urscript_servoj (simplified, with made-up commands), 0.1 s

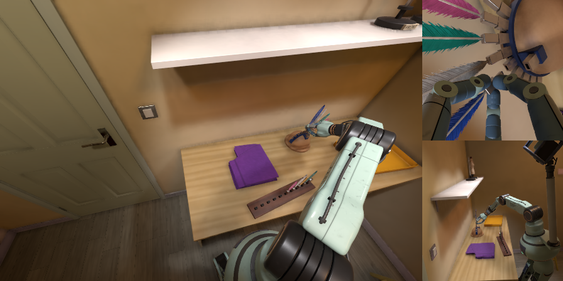R joints 67 73 50 -109 -49 -46, 433 -648 160, 76 -9 -64, -21 90 -38, 7, tips 0 -11 146, 8 5 147, -11 8 146. Torso joints 304. Base. Camera 42 179 834, 60 -26 -76, -40 -92 0
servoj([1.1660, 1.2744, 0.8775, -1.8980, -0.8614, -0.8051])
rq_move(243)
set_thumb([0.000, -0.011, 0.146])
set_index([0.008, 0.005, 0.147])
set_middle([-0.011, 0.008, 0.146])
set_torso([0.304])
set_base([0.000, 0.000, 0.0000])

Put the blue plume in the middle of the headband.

servoj([1.1535, 1.2549, 0.9070, -1.9152, -0.8150, -0.7840])
rq_move(255)
set_thumb([0.002, 0.000, 0.140])
set_index([-0.004, -0.002, 0.139])
set_middle([0.000, -0.003, 0.139])
